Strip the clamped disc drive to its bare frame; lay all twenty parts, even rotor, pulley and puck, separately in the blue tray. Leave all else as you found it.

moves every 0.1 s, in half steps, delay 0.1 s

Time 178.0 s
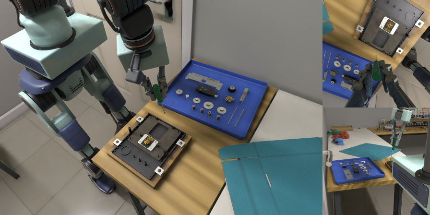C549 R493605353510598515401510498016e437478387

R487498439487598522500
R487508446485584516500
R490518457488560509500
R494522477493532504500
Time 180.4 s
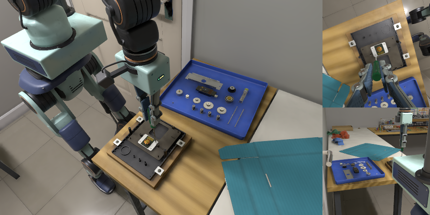C549 R490610339500600500425500566016e446482389

hold
R500502500
hold
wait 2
R500504500500482502500e495502489
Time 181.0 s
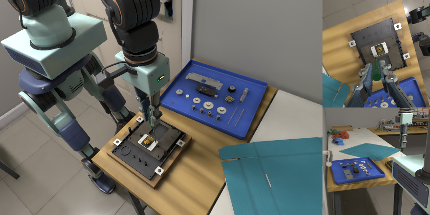C549 R490611339500600500425500566016e446482389

R500506500500460502500
R500508500500432500500
R498508500500406500500
R500508500500392500500
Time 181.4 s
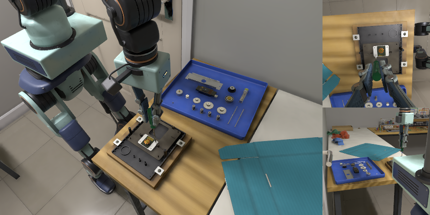C549 R490611339500600500406500534016e445482386

R500508500500388502500
R500508500500390502500
R500508500500390502500
R500508500500392502500
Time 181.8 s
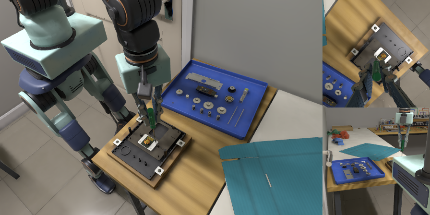C549 R490611339500600500411500455016e441482383

R500508500500390502500
R498506500500390500500
R498506500500388500500
R500504500500390502500
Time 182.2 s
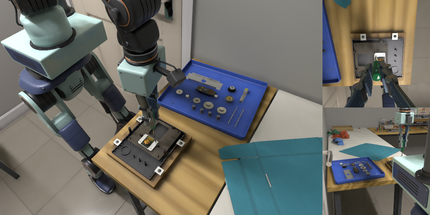C549 R490611339501600499470500404016e437482379

R500504500500396502500
R500496500500434502500
R500490500500476500500
R500490500
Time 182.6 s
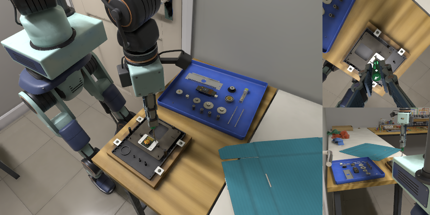C549 R490610339500600500529500404016e434482375

hold
hold
hold
R500500500500548500500
R500500500500596500500
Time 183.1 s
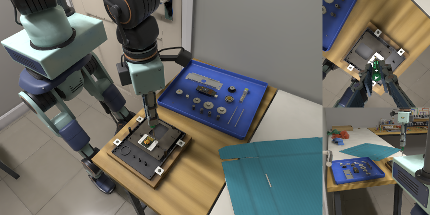C549 R490609339500600500530500405016e433482375

R500500500500614500500
R500500500500616500500
R498500500500616500500
R498500500500614498500
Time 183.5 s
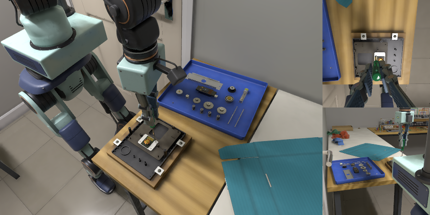C549 R490609339500600500454500411016e437481380

R500500502500616498500
R500500502500614500500
R500500500500614500500
R500500500502618500500e513500513
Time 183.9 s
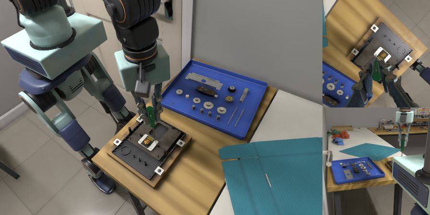C549 R490609339500600500403500477016e441481384

R500500500502618500500
R500502500500614500500
R500502502500616500500
R500502502500614500500
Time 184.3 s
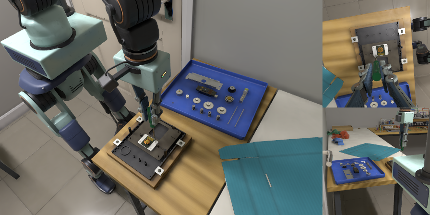C549 R490609339500600500420500560016e445481387

R500502500500616500500
R500500500498608500500
R500500500498568500500
R500500500500524500500
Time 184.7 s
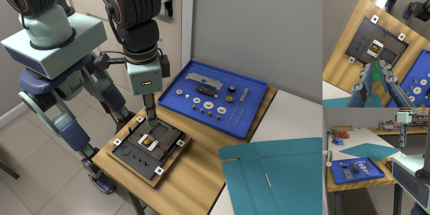C549 R490610339500600500492500600016e449482392

hold
hold
R502502501
R502504500
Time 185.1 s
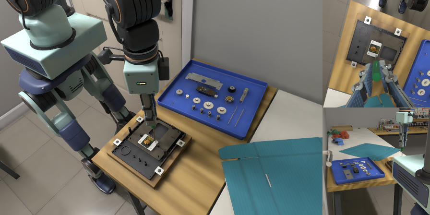C549 R490610339500600500502500600016e450482393

R500504500
R500504500
R500504500
hold
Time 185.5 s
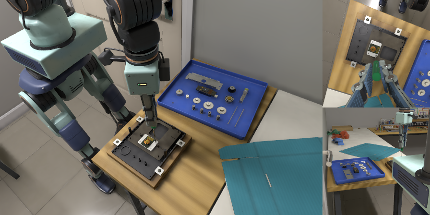C549 R490611339500600500502500600016e450483392

hold
R500504500500484500500
R500504500500462500500
R498506500500428500500
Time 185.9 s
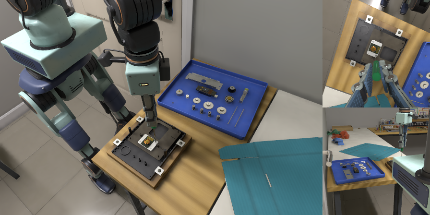C549 R490611339500600500494500600016e450483392

R498506500500398500500
R498506500500386500500
R500506500500382500500
R500506498500382502500
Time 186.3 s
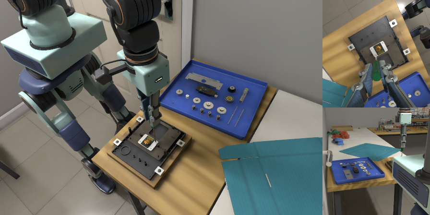C549 R490611339500600500429500570016e447482389

R500504498500380502500
R500504498500380500500
R500504500500382500500
R500504500500380500500e477502473
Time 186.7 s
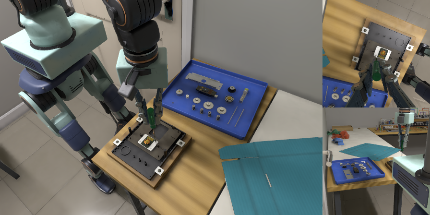C549 R490611339500600500401500489016e443482384

R500504500500382500500
R500504500500384500500
R500504500500382502500
R500504500500382502500
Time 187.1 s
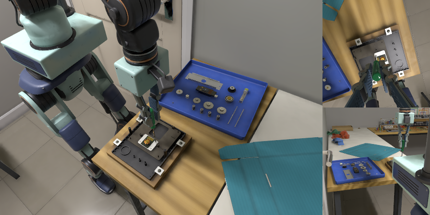C549 R490611339500600499444500417016e438482380

R500504500500382502500
R500504500500384500500
R500504500500382500500
R500504500500382502500
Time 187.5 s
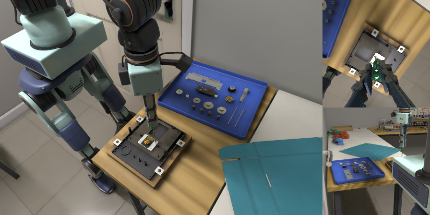C549 R490610339500600499528499404016e434482375

R500504500500384502500
R498504500500380500500e473512465
R498504500502380500500
R498504500502382500500
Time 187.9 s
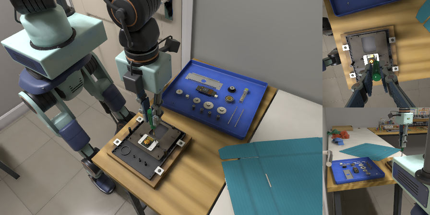C549 R490610339500600499592500460016e430484370

R500504502500392502500
R500496502500430502500
R498490500
R498490500502494500500
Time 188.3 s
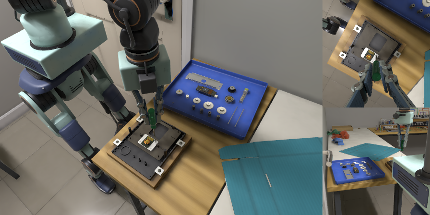C549 R490610339500600500598500521016e425486364

R500496500
hold
hold
R500500500500550500500
